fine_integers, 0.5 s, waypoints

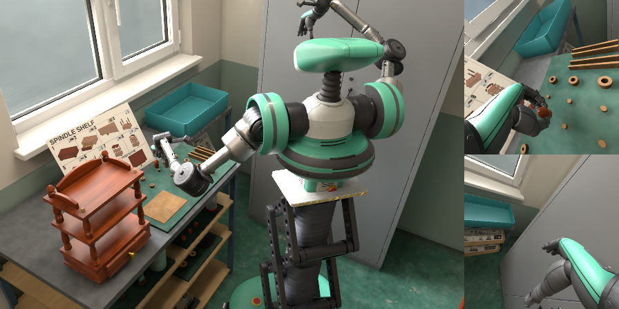R 556 -169 570, 0 0 -100, 100 0 0, 96, tips 15 -12 123, 21 106 124, 4 106 125, -13 107 122, -28 104 102. L 467 480 69, 1 0 -100, -100 0 -1, 15, tips 15 -31 124, 24 -62 125, 6 -60 125, -10 -41 57, -21 -41 51. Base. Camera -981 619 1112, 79 -24 -57, -27 -96 3
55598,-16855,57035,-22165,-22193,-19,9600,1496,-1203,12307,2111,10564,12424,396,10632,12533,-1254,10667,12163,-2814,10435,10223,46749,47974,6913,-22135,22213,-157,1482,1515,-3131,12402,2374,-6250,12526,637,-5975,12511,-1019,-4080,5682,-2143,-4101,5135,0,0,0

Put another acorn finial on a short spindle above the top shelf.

55574,-16868,57045,-22167,-22196,-21,9600,1492,-1200,12307,2112,10562,12425,393,10631,12533,-1256,10666,12164,-2815,10434,10224,41655,50111,16890,-24394,19119,-2408,21,1570,-3943,12151,2278,-5911,12402,627,-5638,12390,-1012,-4274,5597,-2099,-4107,5105,-1,4,1
